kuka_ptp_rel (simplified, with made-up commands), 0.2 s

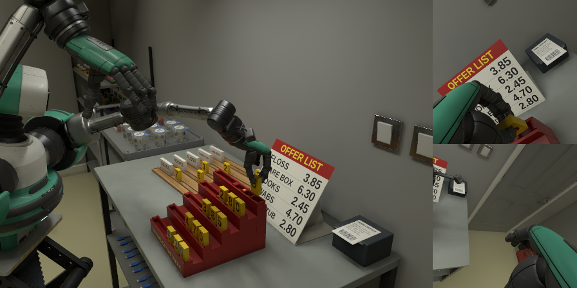R joints 137 45 -66 83 -93 114 -143, 455 -237 498, 0 0 -100, 100 0 0, 96, tips 15 -12 123, 21 106 124, 4 106 125, -13 107 122, -28 104 102. L joints 119 6 -105 46 77 -85 74, 701 96 223, 0 1 -100, -81 -59 0, 9, tips 15 -33 124, 23 -57 125, 6 -57 126, -10 -43 56, -22 -41 51. Torso joints 219. Base. Camera 698 -833 660, -11 93 -34, 99 11 -1

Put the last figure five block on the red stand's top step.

R: PTP_REL {A1 0.00, A2 0.21, A3 0.07, A4 0.13, A5 0.06, A6 0.03, A7 -0.04}
L: PTP_REL {A1 0.01, A2 -0.30, A3 0.05, A4 -0.15, A5 -0.04, A6 -0.13, A7 0.11}
L: GRIP(0.0)
